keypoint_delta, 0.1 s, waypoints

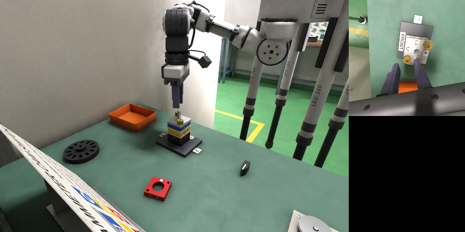R 8 250 562, 1 100 0, -29 0 -96, 27. Base. Camera 390, -1 47 88, 100 1 0

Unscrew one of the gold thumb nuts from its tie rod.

R500508499521500489479500515 B499500500
